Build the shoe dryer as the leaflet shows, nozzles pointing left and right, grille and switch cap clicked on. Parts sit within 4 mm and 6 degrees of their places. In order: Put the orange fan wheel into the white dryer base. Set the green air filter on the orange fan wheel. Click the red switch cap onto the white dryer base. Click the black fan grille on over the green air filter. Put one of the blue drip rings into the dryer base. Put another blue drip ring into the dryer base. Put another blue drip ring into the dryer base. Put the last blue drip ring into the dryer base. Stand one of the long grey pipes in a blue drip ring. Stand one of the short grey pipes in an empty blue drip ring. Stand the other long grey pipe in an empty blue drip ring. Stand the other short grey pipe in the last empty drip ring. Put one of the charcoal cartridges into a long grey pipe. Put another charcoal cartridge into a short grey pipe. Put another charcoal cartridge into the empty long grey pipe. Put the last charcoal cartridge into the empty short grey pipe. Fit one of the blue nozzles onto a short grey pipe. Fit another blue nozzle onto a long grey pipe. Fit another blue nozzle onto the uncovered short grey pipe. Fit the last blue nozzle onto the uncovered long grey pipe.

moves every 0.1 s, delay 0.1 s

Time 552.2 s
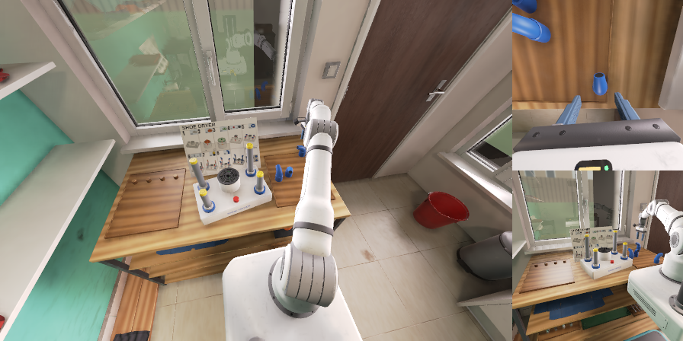C548 R570666458499600500472500596062e552585370 E488549

hold
hold
R500500500
hold
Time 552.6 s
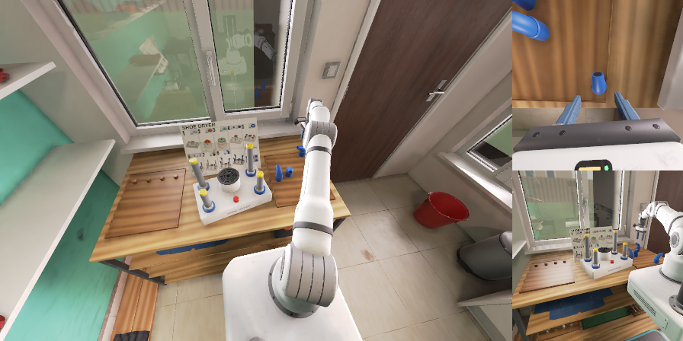C548 R571666459500600500471500596062e552586371 E488549

R500505501
R501513502500501500500
R501526503
R501537502
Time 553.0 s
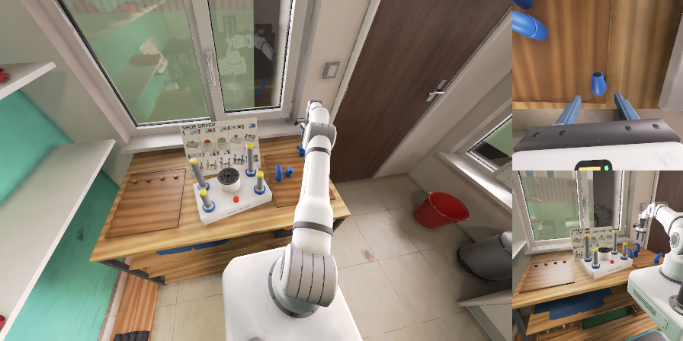C548 R571669460500600500471500596062e552589371 E488549

R500540501
R500537501501500500500
R500529500
R500517500
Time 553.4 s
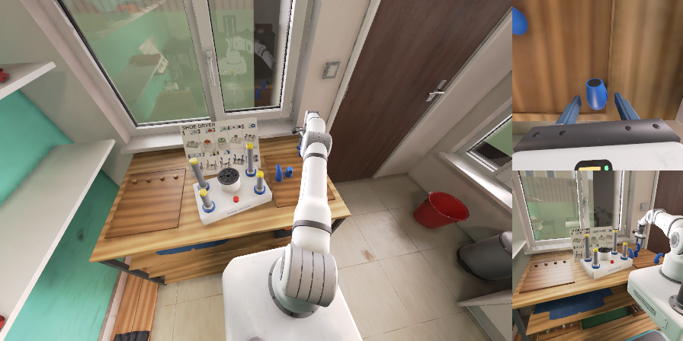C548 R571685460500600500472500596062e552600373 E488549

R500508500
hold
hold
R500499500500500500467
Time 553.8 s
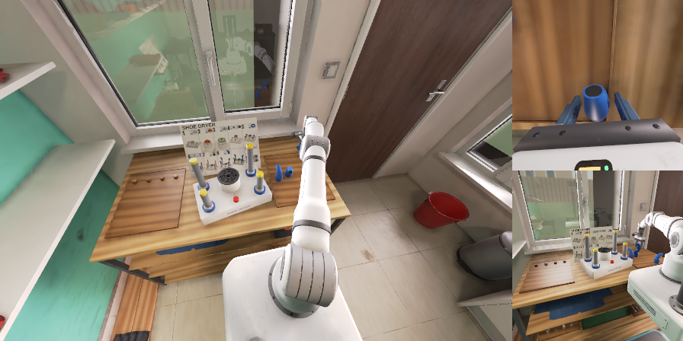C548 R571690460500600500472500596062e552603373 E488549

hold
hold
hold
hold
hold
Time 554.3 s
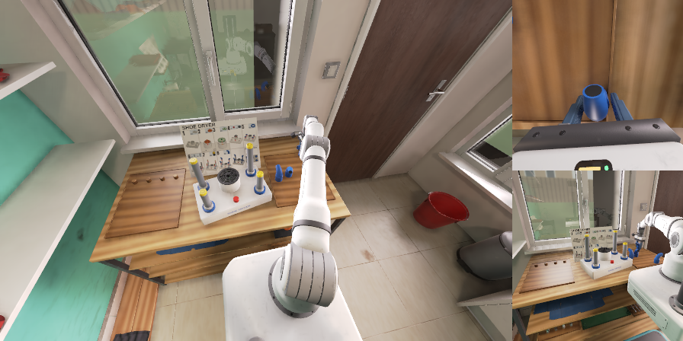C548 R571690460500600500472500596044e552603373 E488549

hold
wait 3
R500492500
R500483499
R498471497
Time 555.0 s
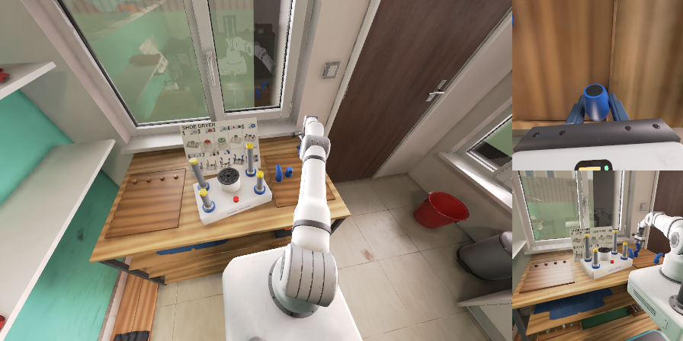C548 R571689460500600500472500596041e552602373 E488549

R496463494
R491458490
R486459484
R480462478499499500500
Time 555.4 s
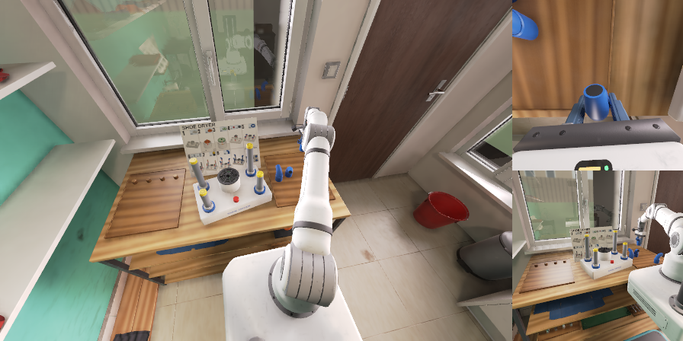C548 R569674458500600500472500596041e551587371 E488549

R476466473
R471469468500499500500
R466471463500499501500
R462474458499499501500
